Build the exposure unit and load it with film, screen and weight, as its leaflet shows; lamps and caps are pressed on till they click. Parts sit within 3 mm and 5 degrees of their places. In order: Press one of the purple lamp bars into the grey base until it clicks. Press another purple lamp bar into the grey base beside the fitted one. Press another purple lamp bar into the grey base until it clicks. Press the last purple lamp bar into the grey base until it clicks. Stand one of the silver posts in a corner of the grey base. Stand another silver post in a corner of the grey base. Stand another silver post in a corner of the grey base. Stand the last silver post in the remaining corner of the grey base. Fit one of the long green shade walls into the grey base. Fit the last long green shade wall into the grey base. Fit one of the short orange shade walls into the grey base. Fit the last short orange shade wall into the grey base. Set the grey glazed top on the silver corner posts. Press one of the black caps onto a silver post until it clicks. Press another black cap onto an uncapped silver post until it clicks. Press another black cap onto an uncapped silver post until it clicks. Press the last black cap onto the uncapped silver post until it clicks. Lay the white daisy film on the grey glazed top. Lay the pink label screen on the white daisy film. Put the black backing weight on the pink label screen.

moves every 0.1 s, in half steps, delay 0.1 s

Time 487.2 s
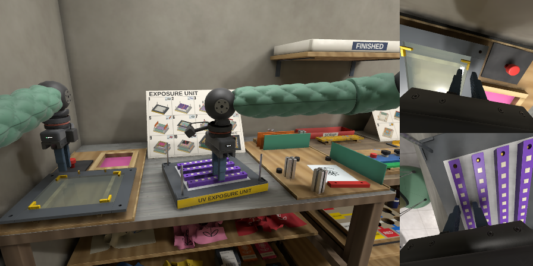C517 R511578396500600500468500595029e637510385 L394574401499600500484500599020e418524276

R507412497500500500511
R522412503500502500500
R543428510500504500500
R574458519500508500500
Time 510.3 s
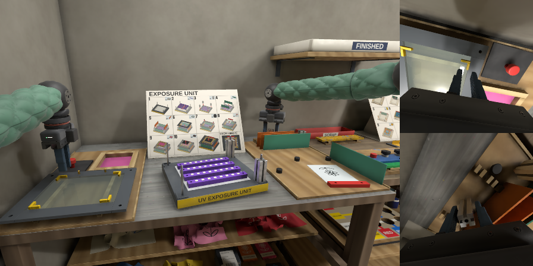C517 R584581501500600500587500451040e640501389 L394574401499600500484500599020e418524276

hold
hold
R498496498
hold
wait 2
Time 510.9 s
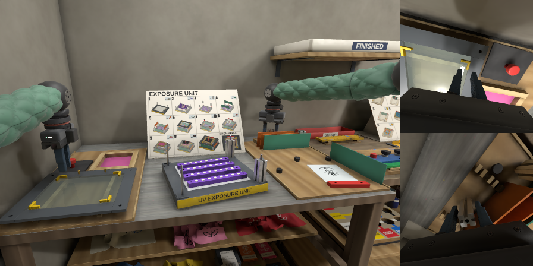C517 R583581502500600500587500451040e640501389 L394574401499600500484500599020e418524276

R501494496500500500460
hold
R498496498
R498496498
R499486496
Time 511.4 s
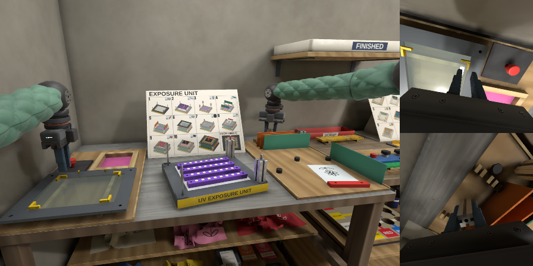C517 R583581502500600500587500451026e640501389 L394574401499600500484500599020e418524276

R501472496
R495448493
R484426488e494478513
R461414476500498500500
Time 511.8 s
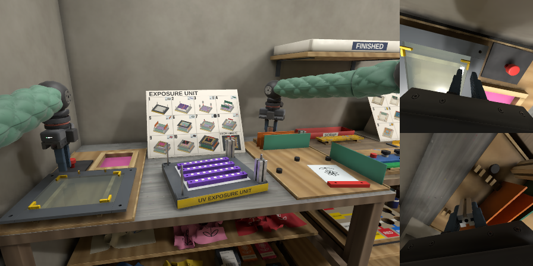C517 R583576501500600500587500451026e642500389 L394574402499600500484500599020e418524276

R437412463500496500500
R413424445500490500500
R406442436500484500500
R399458427498478500500
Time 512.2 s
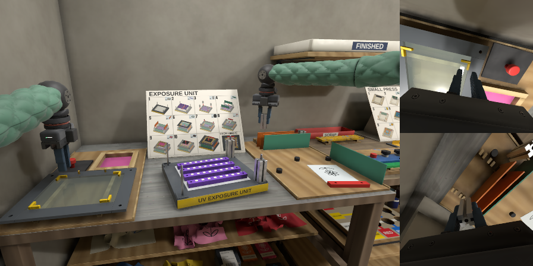C517 R570559494500600501589500454026e645496390 L394574401499600500484500599020e418524276

R396472420498474500500e458510510
R395480418500472500500e456512510
R395482418500470500500e450516509
R399482419500470500500e444518508
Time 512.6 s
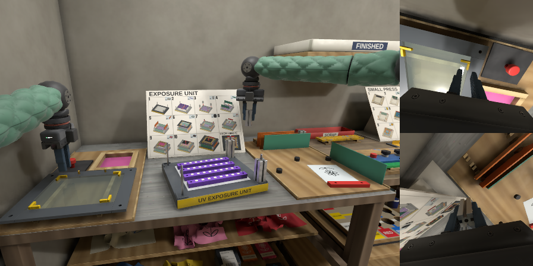C517 R545553476500600501597500474026e640498391 L394574401499600500484500599020e418524276

R397482418498472502500e438518509
R395484418498472502500
R395484418500470500500
R396486420500472500500
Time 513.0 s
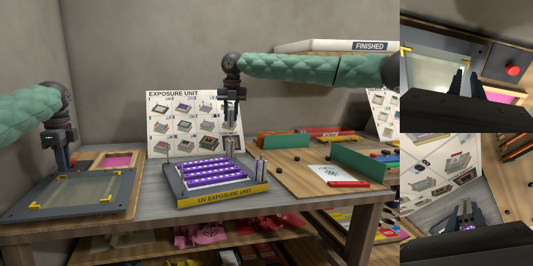C517 R523550459500600500600500496026e630502392 L394574401499600500484500599020e418524276

R394488422500474500500
R393490426500476500500e410512509
R387492425500478500500e402512506
R389496431500480500500e399514502
